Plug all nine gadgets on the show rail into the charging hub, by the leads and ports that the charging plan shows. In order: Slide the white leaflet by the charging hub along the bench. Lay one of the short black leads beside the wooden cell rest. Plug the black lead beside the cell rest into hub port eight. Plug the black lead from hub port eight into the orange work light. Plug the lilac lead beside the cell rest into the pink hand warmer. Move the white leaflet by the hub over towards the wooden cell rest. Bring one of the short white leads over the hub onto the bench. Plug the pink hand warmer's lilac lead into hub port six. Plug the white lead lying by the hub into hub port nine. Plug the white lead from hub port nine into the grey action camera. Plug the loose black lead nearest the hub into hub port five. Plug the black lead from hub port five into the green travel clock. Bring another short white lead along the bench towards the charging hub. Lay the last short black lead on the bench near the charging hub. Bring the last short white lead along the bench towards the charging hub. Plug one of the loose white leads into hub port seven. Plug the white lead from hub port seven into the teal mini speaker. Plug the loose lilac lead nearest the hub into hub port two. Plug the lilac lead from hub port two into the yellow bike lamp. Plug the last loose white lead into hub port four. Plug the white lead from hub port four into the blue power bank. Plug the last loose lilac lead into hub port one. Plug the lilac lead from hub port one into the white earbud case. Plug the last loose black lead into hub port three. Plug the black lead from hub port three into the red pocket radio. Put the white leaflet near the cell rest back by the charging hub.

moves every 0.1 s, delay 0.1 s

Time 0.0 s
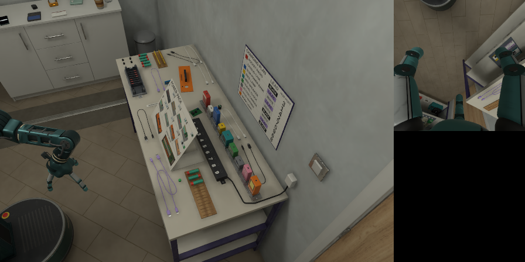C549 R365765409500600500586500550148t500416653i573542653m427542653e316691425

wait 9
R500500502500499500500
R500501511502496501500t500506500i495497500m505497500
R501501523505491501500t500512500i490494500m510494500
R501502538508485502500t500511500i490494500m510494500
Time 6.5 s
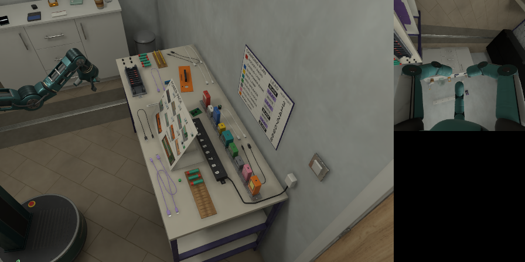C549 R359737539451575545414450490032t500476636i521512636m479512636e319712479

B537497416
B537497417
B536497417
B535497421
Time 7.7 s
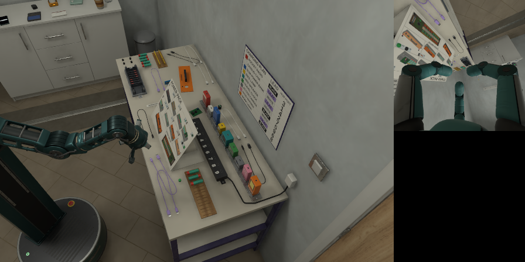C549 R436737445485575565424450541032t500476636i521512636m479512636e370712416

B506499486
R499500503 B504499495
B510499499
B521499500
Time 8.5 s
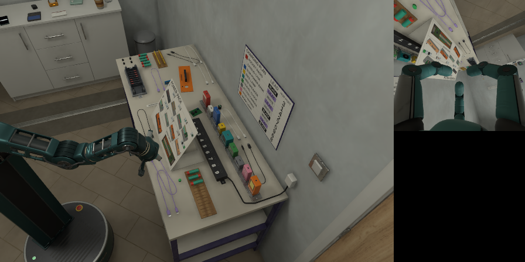C549 R452736431488575565425450544032t500476636i521512636m479512636e383712404

B566500503
B567500504
B565501504
B562501504
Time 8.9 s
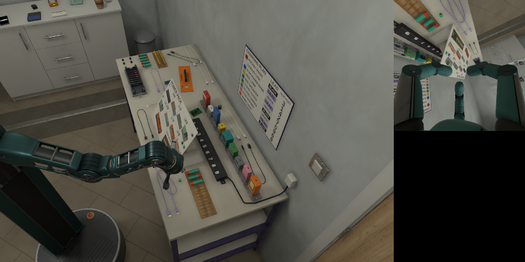C549 R476737417488575565425450544032t500476636i521512636m479512636e406712391

B555501502
B546501501
B535500501
B523500500
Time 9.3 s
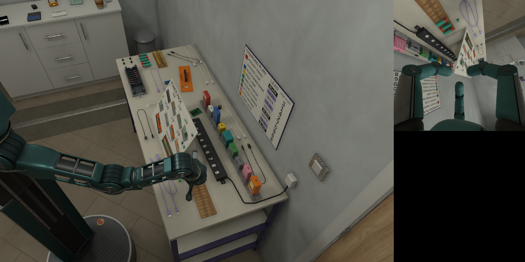C549 R495737407487575565425450543032t500476636i521512636m479512636e427712380

hold
hold
hold
hold
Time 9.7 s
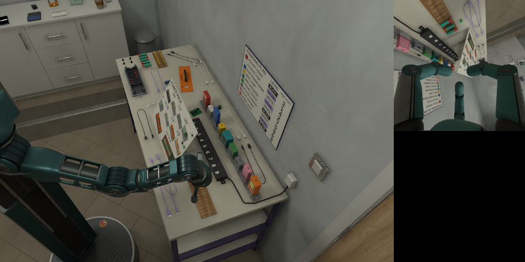C549 R498737406487575565425450543032t500476636i521512636m479512636e432712378

hold
hold
hold
hold
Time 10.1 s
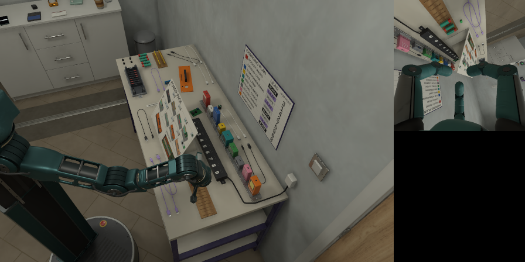C549 R498737406487575565425450543032t500476636i521512636m479512636e432712377

hold
B501500500
B508500500
B519500500
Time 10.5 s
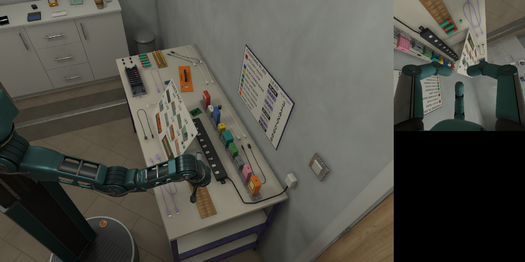C549 R498737406488575565425450543032t500476636i521512636m479512636e432712377

B526500501
B521500502
B510500504
B505500510
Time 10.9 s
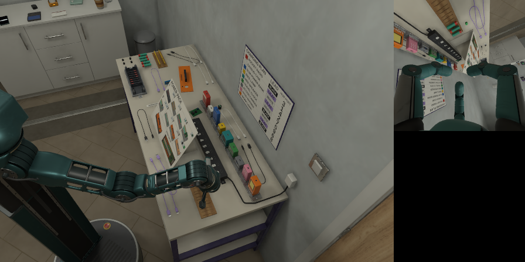C549 R507738400487575565425449543032t500476636i521512636m479512636e439712373

B507500519
B512500531
R502501500 B517501542
B522501553
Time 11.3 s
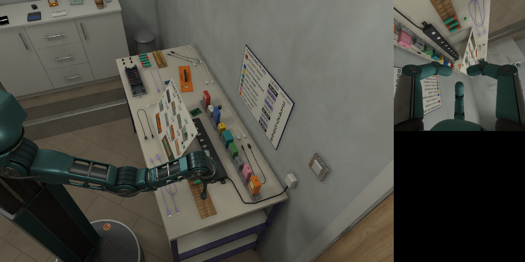C549 R506736411484575564422451538032t500476636i521512636m479512636e442712376

R506504499 B526501561
R501501502 B529502568
B531502575
B533503579
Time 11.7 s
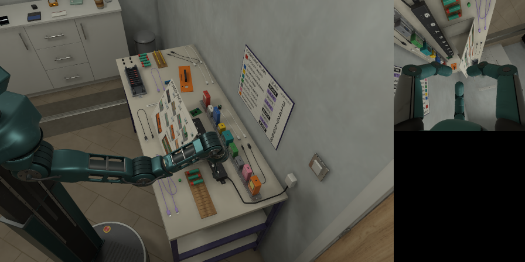C549 R510737434472575560417450523032t500476636i521512636m479512636e452712388

B534503582
B535503584
B535503582
B534503580
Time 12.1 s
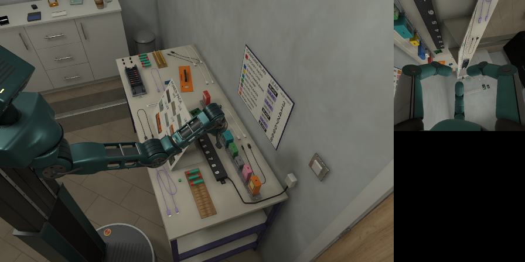C549 R507737466459575552414450503032t500476636i521512636m479512636e461712408

B532503576
B530502571
B527502564
B524502556
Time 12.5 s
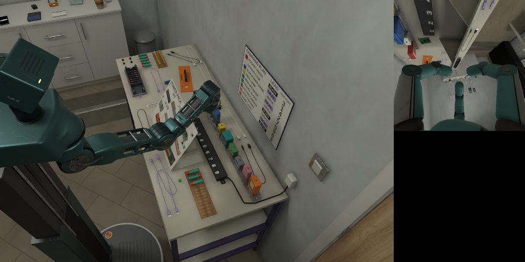C549 R497737494448575542415450485032t500476636i521512636m479512636e465712427

B520501548
R500500499 B516501536
B512501527
R499499498 B507501516
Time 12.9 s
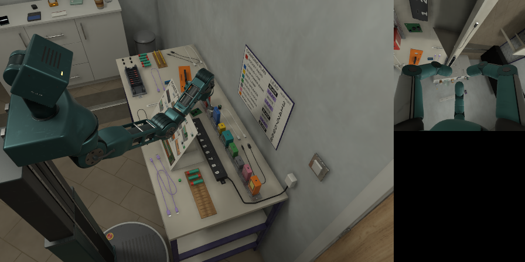C549 R489737510443575535418450474032t500476636i521512636m479512636e466712440

R500499498
hold
hold
hold
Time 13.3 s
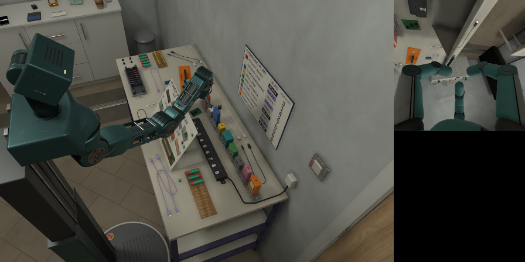C549 R488737511443575534418450472032t500476636i521512636m479512636e466712443

hold
hold
R503505505501500499500 B500500500
R505510508501500498500
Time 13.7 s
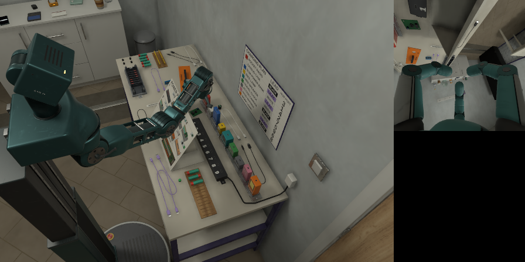C549 R488737512443575534418450472032t500476636i521512636m479512636e466712443

R500519506501499499500
R494525502500499500500
R491524500499499501500
R493516499
